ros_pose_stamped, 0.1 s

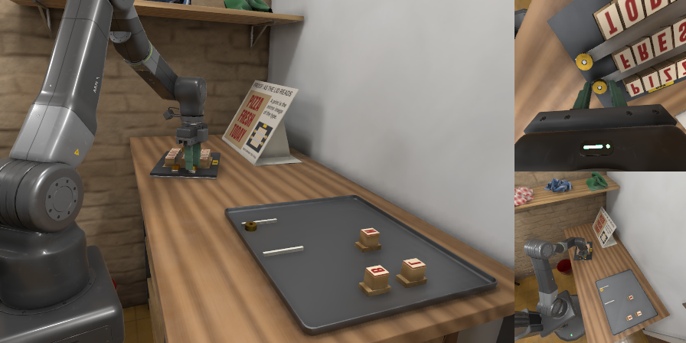R 476 315 40, 0 0 -100, 78 62 0, 33. Base. Camera 78 -677 365, 51 80 -31, 85 -52 5
pose: {position: {x: 0.4756, y: 0.3154, z: 0.0403}, orientation: {x: 0.434, y: 0.901, z: -0.001, w: 0.002}}
gripper: {position: 0.0334}
base: {forward: 0.0000, left: 0.0000, turn_left: 0.000}

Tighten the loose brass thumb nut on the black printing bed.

pose: {position: {x: 0.4751, y: 0.3149, z: 0.0405}, orientation: {x: 0.182, y: 0.983, z: 0.000, w: -0.002}}
